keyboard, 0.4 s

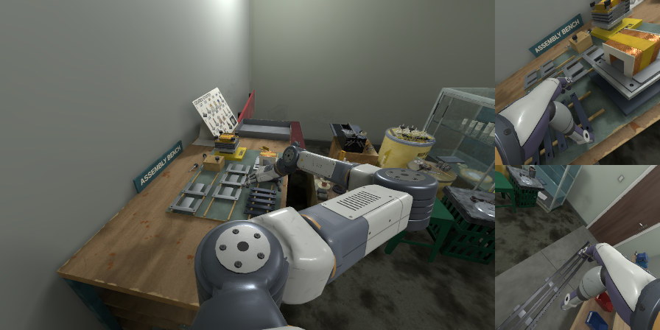R 570 281 -19, 0 100 0, 99 0 12, 96, tips 15 -12 123, 21 106 124, 4 106 125, -13 107 122, -28 104 102. L 76 514 674, 4 98 21, 94 3 -35, 96, tips 16 9 122, 23 -128 112, 4 -121 123, -14 -118 117, -39 -123 85. Base. Head 83 31. Camera 557, 0 52 85, 100 0 0

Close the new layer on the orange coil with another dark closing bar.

L> a1 f11 index 0 2 1
